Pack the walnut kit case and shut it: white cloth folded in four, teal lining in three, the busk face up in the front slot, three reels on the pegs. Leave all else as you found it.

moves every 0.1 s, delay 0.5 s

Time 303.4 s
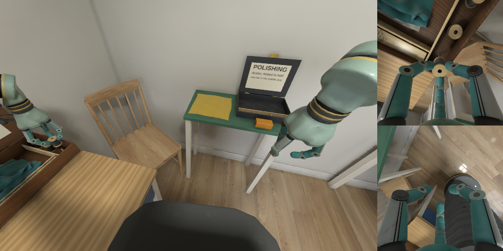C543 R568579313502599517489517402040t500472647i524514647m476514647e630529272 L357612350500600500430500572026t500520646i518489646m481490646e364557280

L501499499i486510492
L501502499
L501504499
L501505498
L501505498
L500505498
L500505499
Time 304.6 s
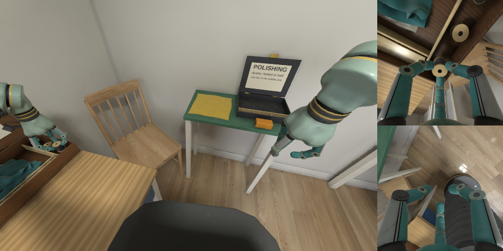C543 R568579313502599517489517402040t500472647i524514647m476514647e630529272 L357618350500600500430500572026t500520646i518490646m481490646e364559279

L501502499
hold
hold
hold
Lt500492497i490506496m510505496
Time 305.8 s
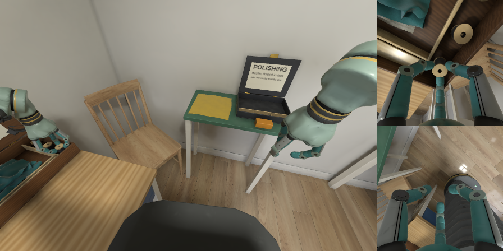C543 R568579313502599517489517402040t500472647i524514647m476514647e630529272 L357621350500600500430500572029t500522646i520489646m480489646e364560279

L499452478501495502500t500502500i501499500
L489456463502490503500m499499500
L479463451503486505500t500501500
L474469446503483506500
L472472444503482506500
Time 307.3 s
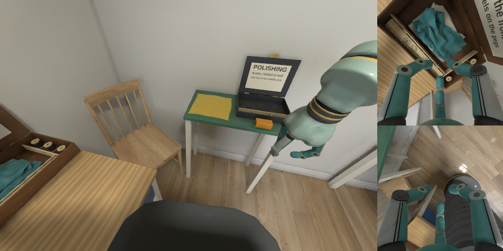C543 R568579313502598517489517402040t500472647i524514647m476514647e630529273 L335582310479597507408477533036t500526646i522487646m477487646e355547240

L466461522505500516500e502493527
L469465520505500515500e502496526
L469469518504500513500e504491522
L469472517503500512500e506481517
L468478516503500510500e507474516
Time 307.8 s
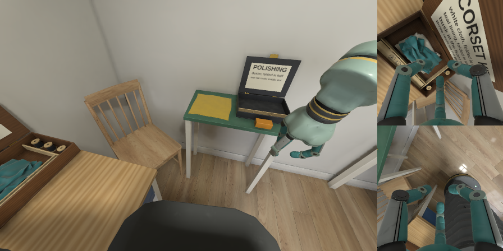C543 R568580313502599517489517402040t500472647i524514647m476514647e630529272 L316563314455589512415454524036t500526646i522487646m477487646e356539244

L466484515503500508500e509472515
L466494513
L467502511
L476509507
L487515503
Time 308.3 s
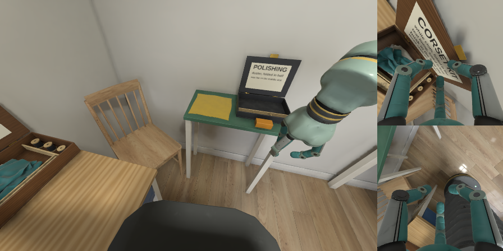C543 R568579313502599517489517402040t500472647i524514647m476514647e630529272 L301550322440578516425438521036t500526646i522487646m477487646e358532252

L497517500
L502518498e496513493
L504514497e497508493
L503508498
hold
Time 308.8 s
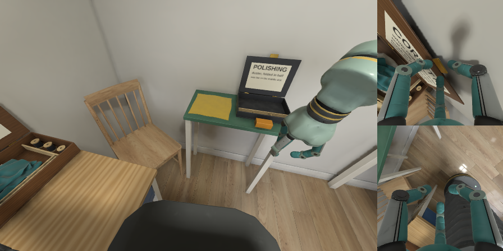C543 R568579313502599517489517402040t500472647i524514647m476514647e630529272 L289552327437576517427435520036t500526646i522487646m477487646e361527259

hold
hold
hold
hold
L502498497
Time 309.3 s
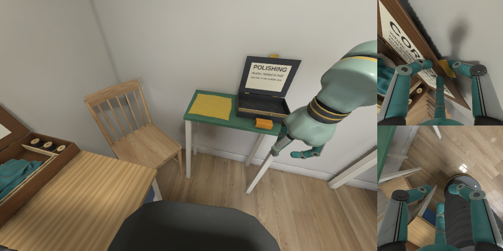C543 R569579313502598517489517402040t500472647i524514647m476514647e630529272 L289558327437576518427434520036t500526646i522487646m478487646e359531257

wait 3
L511497496
L521496493e498498486
L531494490e499491477
L537494488e502480473
L544496485e504477471
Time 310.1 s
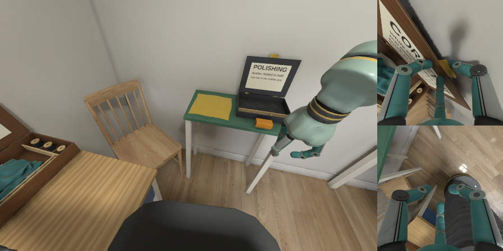C543 R568579313502599517489517402040t500472647i524514647m476514647e630529272 L289558327437576518427435520036t500526646i522487646m478487646e359531257

L549500484e505478471
L555505482e504484472
L559510482e504488475
L562515481e503492478
L561520482
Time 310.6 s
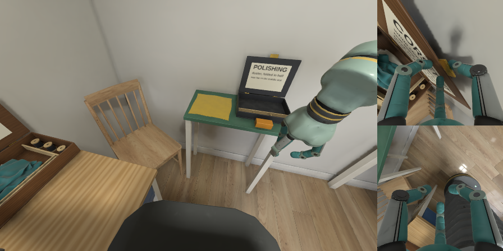C543 R569579313502598517489517402040t500472647i524514647m476514647e630529272 L301556324436575518428434520036t500526646i522487646m478487646e359526247

L559524483
L556529484
L552536485
L547542486
L542549488m500501501
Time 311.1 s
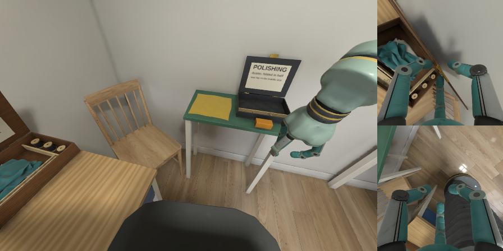C543 R568579313502599517489517402040t500472647i524514647m476514647e630529272 L323560318436575518428434520036t500526646i522487646m478487646e360521236

L537552490
L532554491
L527554492
L521551493
L516547494e497518524
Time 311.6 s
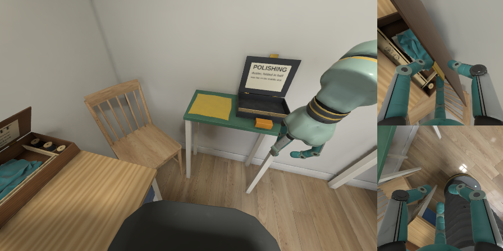C543 R568579313502599517489517402040t500472647i524514647m476514647e630529273 L347578311436575518428434520036t500526646i522487646m477486646e360523235

L511540496i500501500e500504525
L507535497e504492528
L505529498m501501499e507486530
L504524498e508485529
L503517498e508487526
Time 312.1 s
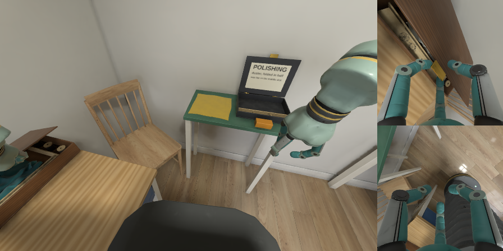C543 R568579313502599517489517402040t500472647i524514647m476514647e630529272 L358599308437575518427434520036t500526646i522486646m477487647e357531244

L502513498e507489522
L501509498e506493517
L501506499e504496512
L501504499e503497509
L501503499e503497509
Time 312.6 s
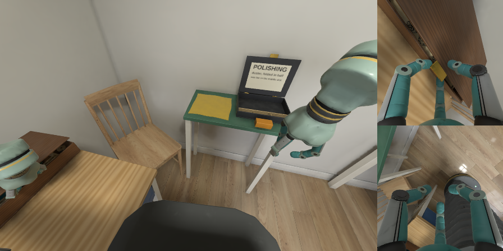C543 R568579313502599517489517402040t500472647i524514647m476514647e630529272 L360613307437575517427434520036t500526646i523487647m478487647e360527255

L500503499e503497509
L500503499e504497510
L501503499e504497510
L501503498e504497510
Le503498507
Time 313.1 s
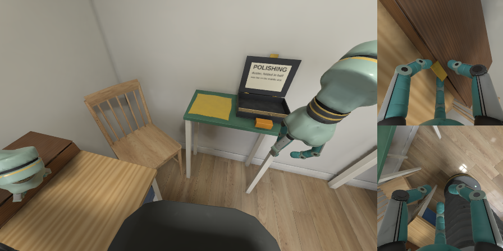C543 R568579313502599517489517402040t500472647i524514647m476514647e630529272 L361617307437576518427434520036t500526646i523487647m477487647e362524261

hold
L500499499
hold
hold
hold
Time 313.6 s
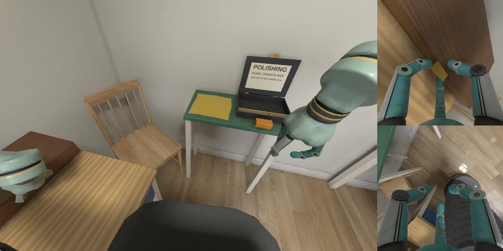C543 R568579313502599517489517402040t500472647i524514647m476514647e630529272 L361619307437575517427434520036t500526646i523487646m478487646e363522265

hold
L500499500
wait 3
L506498497t500504500i503498500m496498500e505496510
L513498495e509492518
L518495494500500499500i503498500e510490517
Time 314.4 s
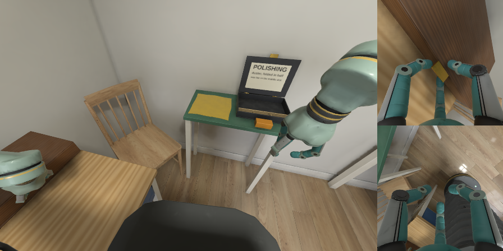C543 R568579313502599517489517402040t500472647i524514647m476514647e630529272 L360620307437576518427435520035t500526646i523487646m478487646e363523265

L519491494499500497500
L519478494498500493500
L518465494497500488500
L514452494495500483500e513450455
L509445495494500480500e518447446
L505442497494500478500
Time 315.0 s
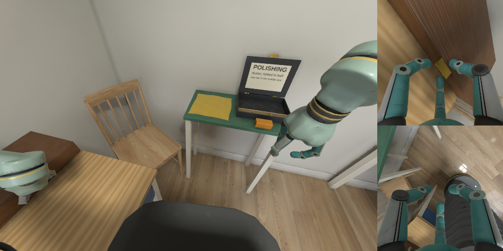C543 R568579313502599517489517402040t500472647i524514647m476514647e630529272 L364619306437576517427435520043t500530646i525485647m474486646e366519269

L504443499495500478500
L503453500496500481500
L502464500497500486500
L502480499497500492500
hold
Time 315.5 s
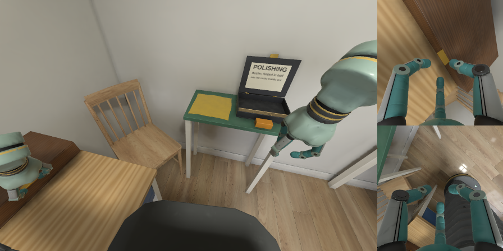C543 R568579313502598517489517402040t500472647i524514647m476514647e630529272 L371603304454588512415452524044t500530646i526485647m474485646e372501251

L501497498499500499500
hold
hold
hold
hold
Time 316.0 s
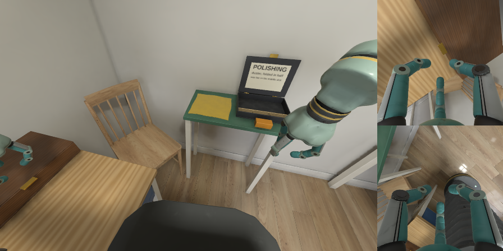C543 R568579313502599517489517402040t500472647i524514647m476514647e630529273 L372587304474596507407473526044t500530646i526485647m474485646e375494240

hold
hold
hold
hold
hold
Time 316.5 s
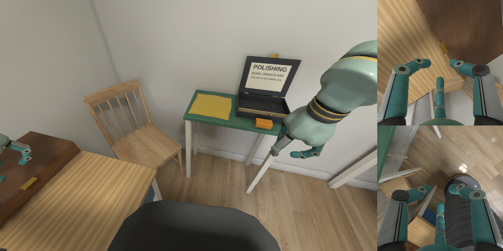C543 R568579313502599517489517402040t500472647i524514647m476514647e630529272 L372587304475597507407474526044t500530646i526485647m474485646e375494240

hold
hold
hold
hold
hold
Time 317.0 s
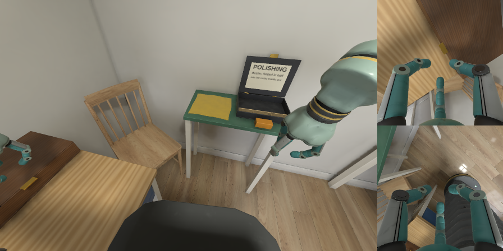C543 R568579313502599517489517402040t500472647i524514647m476514647e630529272 L372587304475597507407474526044t500530646i526485647m474485646e375494240

done
